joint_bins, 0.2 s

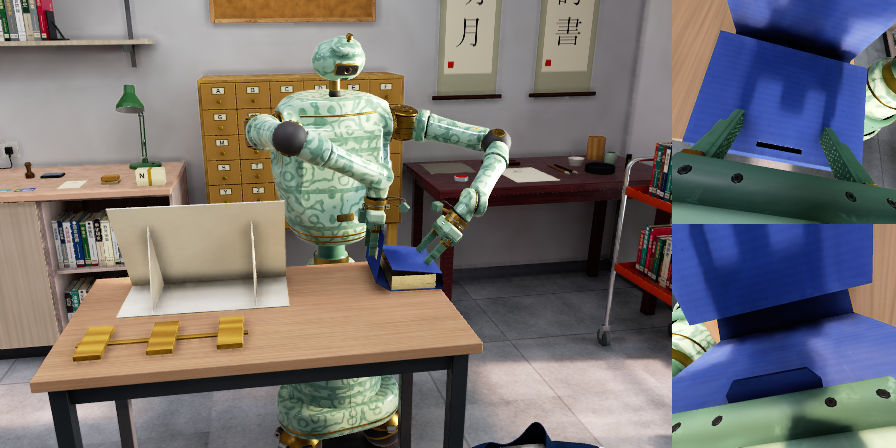R joints 103 3 -117 105 -109 80 0, 350 3 97, -4 -10 -99, 97 -25 -1, 74. L joints 83 55 -108 104 -73 53 -94, 391 160 68, -17 -65 -74, -97 25 0, 91. Torso joints 352. Base. Camera 1808 -616 672, -90 32 -30, 34 94 -1

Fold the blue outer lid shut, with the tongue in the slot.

123 148 133 147 111 106 146 171 128 128 128 127 128 129 127 211 128 128 128 128
